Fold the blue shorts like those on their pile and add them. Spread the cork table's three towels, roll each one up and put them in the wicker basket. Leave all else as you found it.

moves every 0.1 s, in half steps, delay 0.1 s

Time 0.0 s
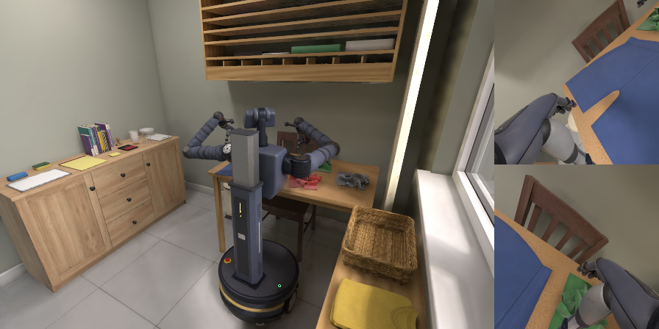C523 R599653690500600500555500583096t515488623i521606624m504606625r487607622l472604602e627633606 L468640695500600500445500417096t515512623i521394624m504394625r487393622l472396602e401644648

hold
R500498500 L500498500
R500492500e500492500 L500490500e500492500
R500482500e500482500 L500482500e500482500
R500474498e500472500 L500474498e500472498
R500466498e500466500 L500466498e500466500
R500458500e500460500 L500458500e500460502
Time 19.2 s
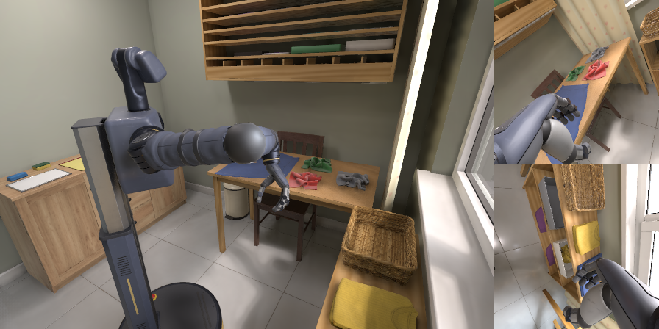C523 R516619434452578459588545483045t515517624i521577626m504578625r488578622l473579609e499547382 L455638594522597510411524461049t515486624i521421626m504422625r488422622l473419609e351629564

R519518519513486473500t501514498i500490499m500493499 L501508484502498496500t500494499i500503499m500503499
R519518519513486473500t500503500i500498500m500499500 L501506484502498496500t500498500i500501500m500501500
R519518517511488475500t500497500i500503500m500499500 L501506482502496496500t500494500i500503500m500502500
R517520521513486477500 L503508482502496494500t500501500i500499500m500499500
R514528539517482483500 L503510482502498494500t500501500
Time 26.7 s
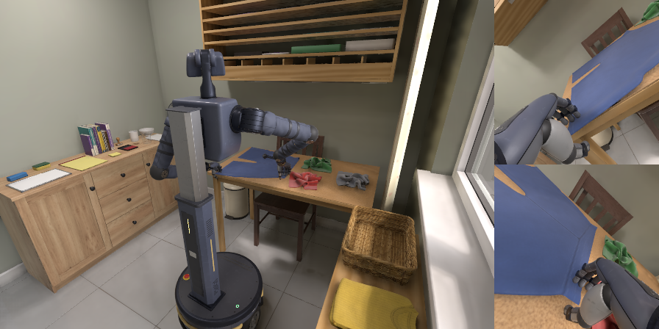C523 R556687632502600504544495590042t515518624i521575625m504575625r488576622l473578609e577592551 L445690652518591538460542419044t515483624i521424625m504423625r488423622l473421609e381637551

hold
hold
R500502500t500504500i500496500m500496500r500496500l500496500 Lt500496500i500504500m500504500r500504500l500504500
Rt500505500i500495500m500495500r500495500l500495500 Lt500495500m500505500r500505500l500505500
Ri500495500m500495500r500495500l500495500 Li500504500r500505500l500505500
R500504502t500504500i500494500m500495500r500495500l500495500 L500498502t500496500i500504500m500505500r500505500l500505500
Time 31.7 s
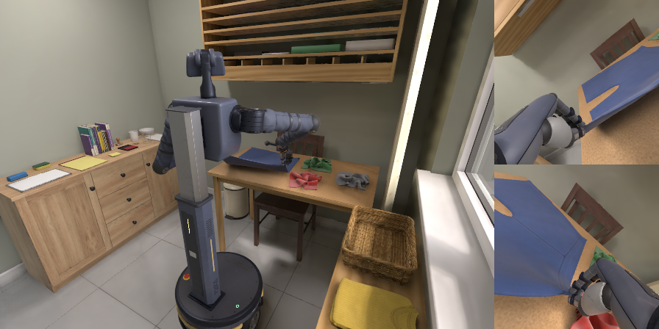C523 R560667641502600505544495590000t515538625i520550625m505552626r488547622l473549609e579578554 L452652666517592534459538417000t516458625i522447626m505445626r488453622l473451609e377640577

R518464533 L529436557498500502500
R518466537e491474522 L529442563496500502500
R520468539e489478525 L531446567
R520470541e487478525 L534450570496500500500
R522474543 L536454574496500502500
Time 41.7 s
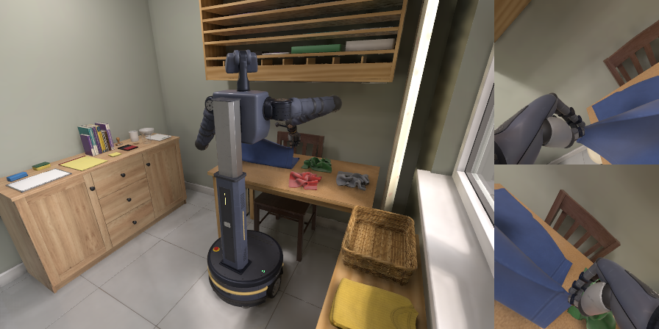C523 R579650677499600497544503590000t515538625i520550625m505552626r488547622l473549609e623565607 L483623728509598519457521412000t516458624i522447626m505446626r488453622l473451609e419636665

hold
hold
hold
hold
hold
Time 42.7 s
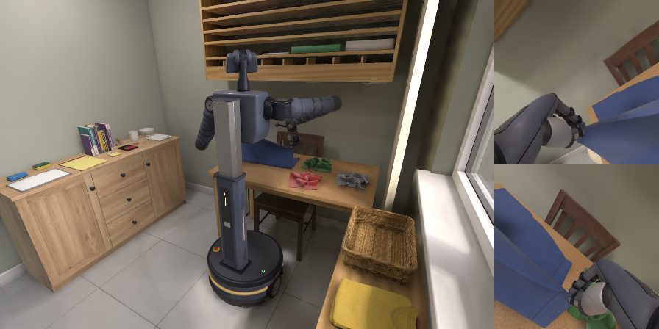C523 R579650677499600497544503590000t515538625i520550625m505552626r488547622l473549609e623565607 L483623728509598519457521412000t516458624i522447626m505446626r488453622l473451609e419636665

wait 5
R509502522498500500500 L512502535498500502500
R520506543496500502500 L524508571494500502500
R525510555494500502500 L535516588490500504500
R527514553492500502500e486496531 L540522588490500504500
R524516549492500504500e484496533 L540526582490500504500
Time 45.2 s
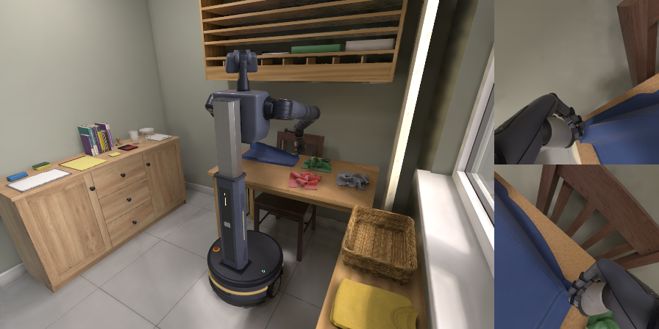C523 R596678713486595472542532585000t515538624i520551625m505551626r488547622l473549609e601584636 L510671787493598484457482412000t517457624i522447627m505447626r488453622l473451609e464614704

hold
hold
L500500498500500500500
L500502500
hold
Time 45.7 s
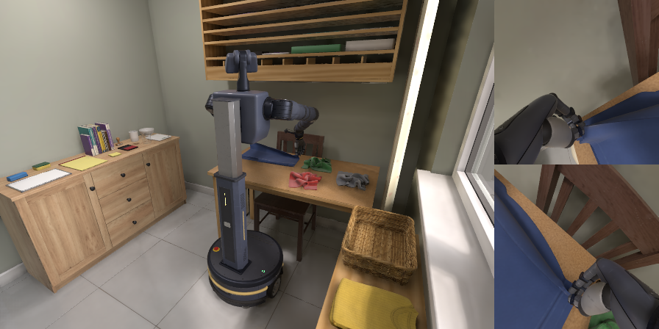C523 R596679713486595472542532585000t515538624i520551625m505551626r488547622l473549609e600585636 L511673788492598484457482412000t517457624i522447627m505447626r488453622l473451609e466613705

hold
hold
R500504502496500502500 L500508502
R502510504492500504500 L502520504502500500500
R500512504490500504500 L504524504
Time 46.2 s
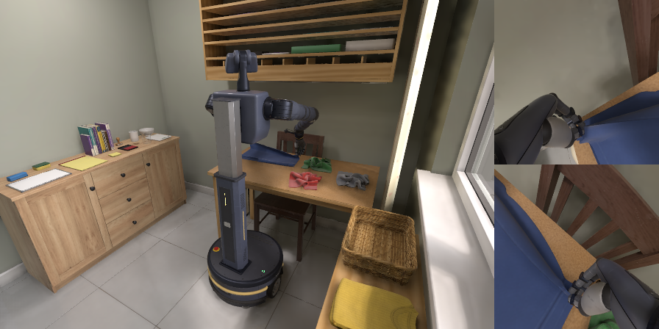C523 R596679713486594471541533585000t515538624i520551625m505551626r488547622l473549609e599586637 L511674788492598484457482412000t517457624i522447627m505447626r488453622l473451609e466613705

R500510504490500503500 L502524504502500498500
R500510502492500502500 L502522506
R500510502492500504500 L502522506502500500500
R502512502492500504500 L504522504502500500500
R502512504492500504500 L502522504502500500500
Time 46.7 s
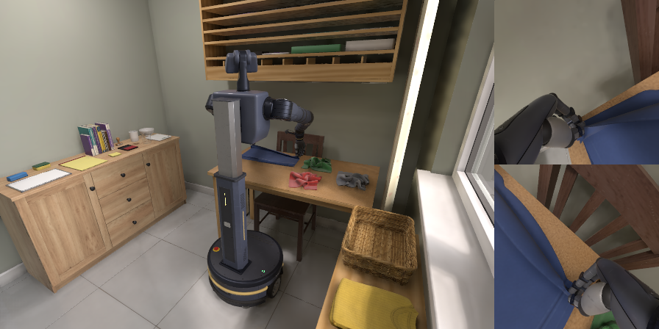C523 R596682714482591463540542582000t515538624i520551625m505551626r488547622l473549609e592591640 L511681789493599485457483411000t517457624i522447627m505447626r488453622l473451609e470610706

R500508502 L500514502
R498502500
hold
hold
hold
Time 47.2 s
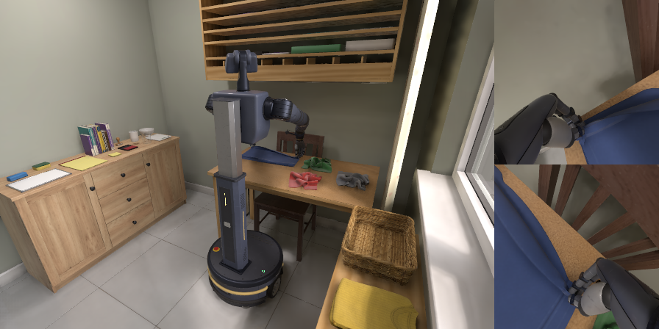C523 R596684714480589460539545580000t515538624i520551625m505551626r488547622l473549609e587594643 L512684790493599486457484411000t517457624i522447627m505447626r488453622l473451609e472608707

hold
Rt504532485m500491495
Rt503524489i500489495m500496497r499504500l499505501 L500500500t501479490i497514494m499504497r499496500l498496501
Rt501504497i501508501m500509499r499513501l498514501 Lt500500497i499496499m499492499r499483502l497486501
Rt499486500i500517500m500516500r500522501l499523501 Lt499518500i499485499m499484500r500477500l500477500
Rt499480501i499520500m500520501r500517500l501519499 Lt500524501i500483499m500486500r500484499l501480500
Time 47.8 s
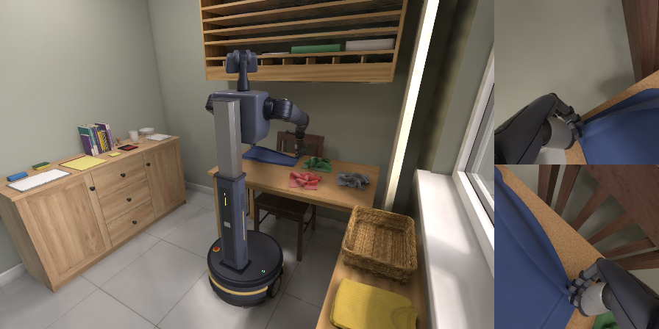C523 R596684714480589460539545580001t516540623i522555626m504556624r487555623l471558611e587594643 L512684790493599486457484411000t515457623i521443626m504442625r486442623l470442610e472608707

Ri499517499r501509499 Lt499523502i500484499m500488501r501493498l502490499
Rt500492500i500508499r501507499l501505499 Lt500510500i500493499m500494500r501495499l501495499
Ri500501500m500502500 Lt500502500i500498500
Rl500502500 Li500501500
hold
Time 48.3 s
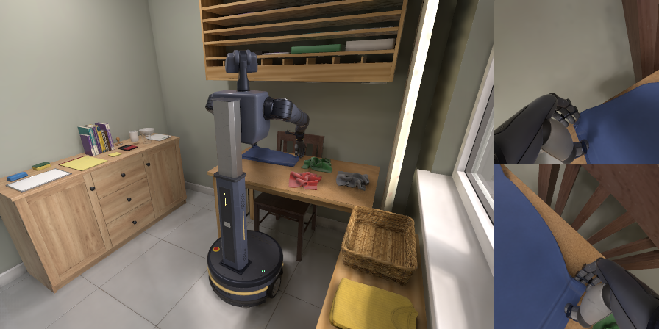C523 R596684714480589460539545580037t515521624i521573625m504572625r488573622l472574610e587594643 L512684790493599486457484411038t515480624i521427625m504427625r488428621l472425609e472608707

Lt500499500
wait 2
R500498500 L500498500
R502496502 L502496502
R504494504 L502494504
R504492506 L504492504
R504484506502500500500 L502484504502500498500
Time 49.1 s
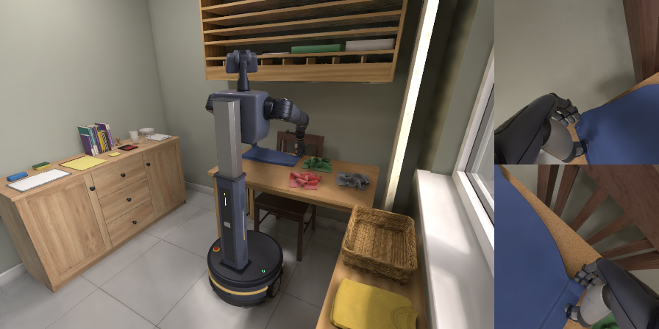C523 R597683715480589460539545580037t515521624i521572626m504572625r488573622l472575609e587594643 L512683790493599486457484411037t515479624i521428625m504427625r488427621l472425609e473607707

R502476506504500498500 L502476506
R504472506506500496500 L502474504502500500500
R504474504508500496500 L504472504504500500500
R504474504508500498500 L502474504
R502474504508500498500 L502474504502500498500
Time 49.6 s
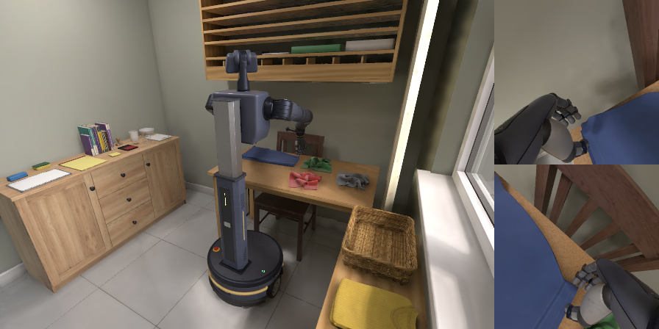C523 R598677716483592464541540582037t515521624i521572626m504572625r488573622l472575609e592589641 L513677792494599488457487411037t515479624i521428625m504427625r488427621l472425609e470609706

R498468500512500493500 L500470492504500496500
R490462491518500491500e551444471 L497464474508500496500
R483456485523500489500e551436471 L494460462510500496500
R481456481523500489500e541440474 L494458460510500496500
R481458483524500491500 L494458462510500496500
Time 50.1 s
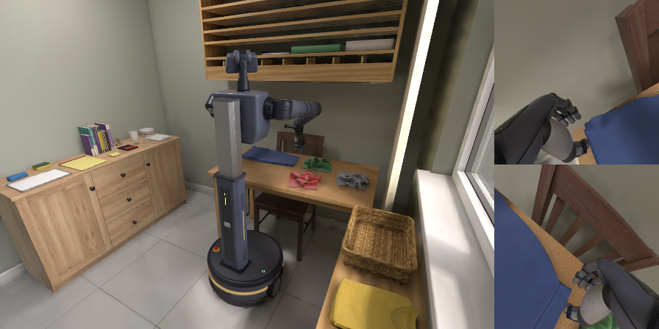C523 R596667715491597479543523587037t515521624i521572626m504572625r488573622l472575609e603577635 L513667786497600495456494410037t515479624i521428625m504427625r488427621l472425609e462619701

R483462485522500491500 L496462464508500496500
R488474491514500493500 L499476476504500496500
R494490496506500498500 L497490490
R500500500 L500498500500500500500
hold
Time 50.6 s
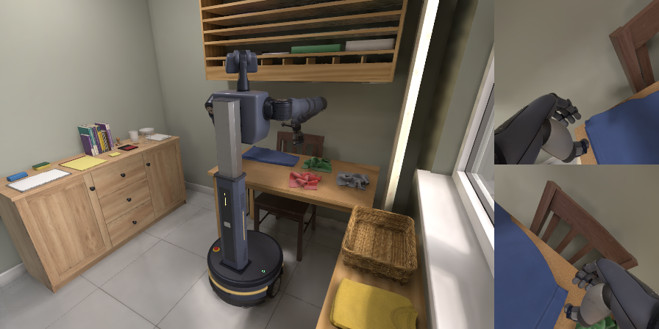C523 R593660713497600493544508590037t515521624i521572626m504572625r488573622l472575609e609569630 L512660780500600500456500410037t515479624i521428625m504427625r488427621l472425609e454626695

hold
hold
L500498498
L500498498
hold
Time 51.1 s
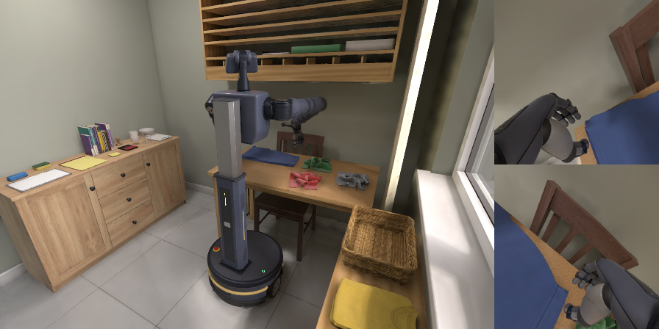C523 R593660713496600492544509590037t515521624i521572626m504572625r488573622l472575609e609569630 L512660780500600500456500410037t515479624i521428625m504427625r488427621l472425609e454626695

hold
B501500503
B503500513
B507500529
R496500504 L496500502 B511500545
L494502504 B514501557
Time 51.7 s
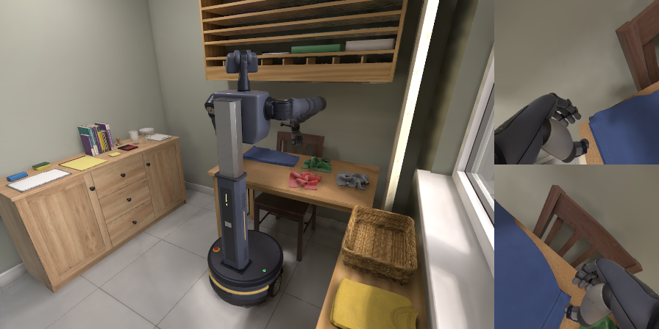C523 R590660718496600492540508591037t515521624i521572626m504572625r488573622l472575609e609569636 L506660782500600500460500408037t515479624i521428625m504427625r488427621l472425609e451626695

B516501565
L496502500 B517501567
B516501565
R500498498 B515501559
L502498498 B512501549
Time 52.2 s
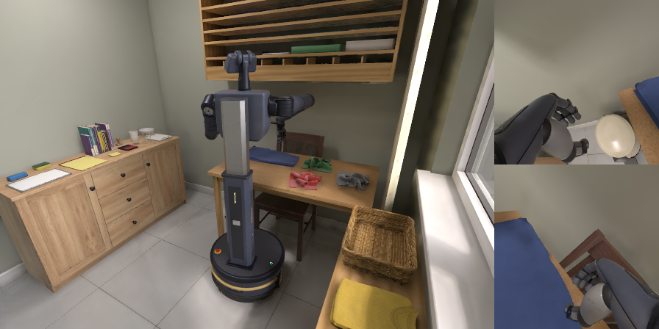C523 R560661746499600491518509598037t515521624i521572626m504572625r488573622l472575609e599569670 L464660788500600500483500402037t515479624i521428625m504427625r488427621l472425609e431626691

B509500535
R502500498 L504498498 B505500518
R506500496 L506496498
hold
R504498498
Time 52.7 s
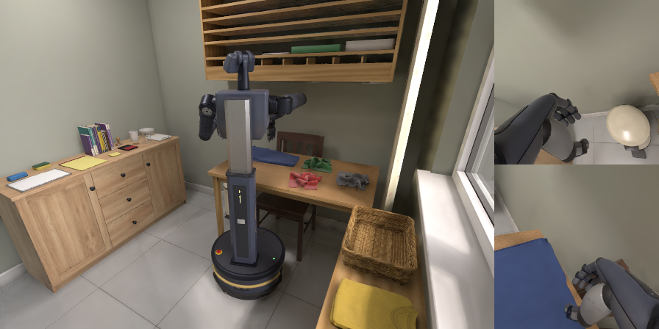C523 R545661757500600491506509599037t515521624i521572626m504572625r488573622l472575609e592569686 L444660788500600500494500400037t515479624i521428625m504427625r488427621l472425609e423626687

L500500500
hold
hold
hold
R504500494500498500500i500501500m500501500r500501500l500501500 L498498494
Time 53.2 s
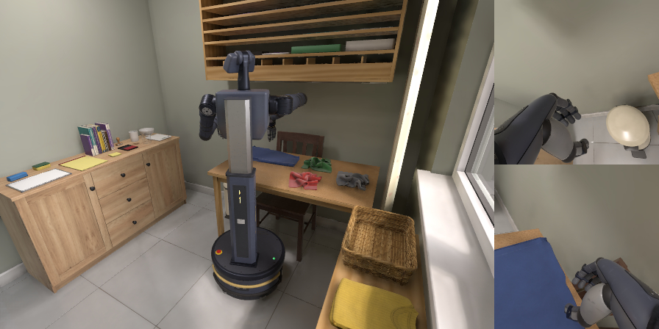C523 R546660757500600491507509599037t515521624i521572626m504572625r488573622l472575609e592569685 L445660788500600500494500400037t515479624i521428625m504427625r488427621l472425609e424626687

R518500469502486500500t500495500i500505500m500505500r500505500l500505500 L483496473502502500500
R537500440504474502500m500505500 L465494448504502500500
R544498426504470502500 L459490436504502500500
R544498422504468502500 L461488434504502500500
R544500426504468502500e575502432 L459490436504502500500
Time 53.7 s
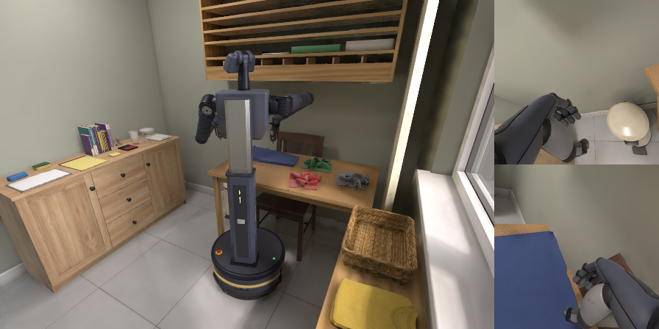C523 R552660746500600494491506599046t515516624i521577626m504577625r488578622l472580610e604567678 L439659779500600502492502400037t515479624i521428625m504427625r488427621l472425609e416630679

R544502428504468502500e569502430 L457492438504504500500
R542500428504468502500e562500427 L459492438504504498500
R542498426504468502500e556498425 L459492436504502498500
R544500424502468502500e550496423 L459492436504502500500
R544504428502468502500e542498426 L459492436504502500500
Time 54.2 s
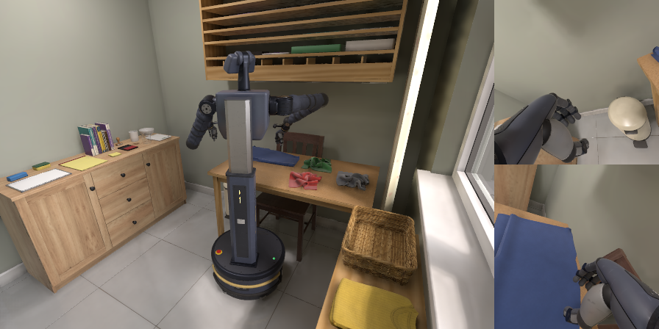C523 R564660726500600499461501592047t515516624i521577626m504578625r488578622l472580609e622567658 L428656762501600507490507401037t515479624i521428625m504427625r488427621l472425609e403633661

R545510444502468502500e529488446 L467496438502498500500
R544514462502470502500e511472475 L475500441500494500500e486500467
R537512478502476502500e502468496 L482502453498492500500e490504454
R531510486500482500500e502484494 L486502463500494500500
R525510485500484500500e511514475 L488502467500496500500
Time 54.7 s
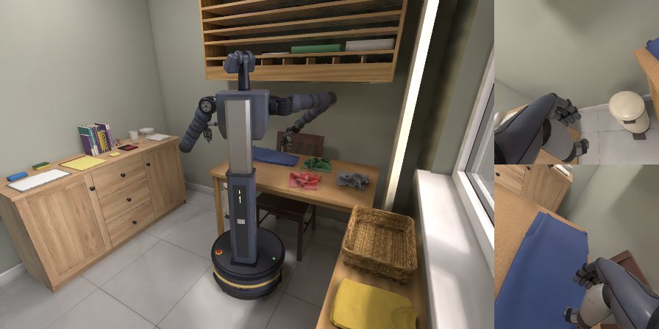C523 R576662713498600501438498578047t515516624i521577626m504578625r488578622l472580609e628563646 L420655746501600509493509401037t515479624i521428625m504427625r488427621l472425609e396633644

R527510479500482500500e519546449 L488500463498494500500e497498482
R537512474502476502500e521556437 L483500451498492500500e496500452
R547516470502470502500 L479500441500492500500
R546514468502468502500 L479500439500492500500
R546514468502468502500 L479500439500490500500
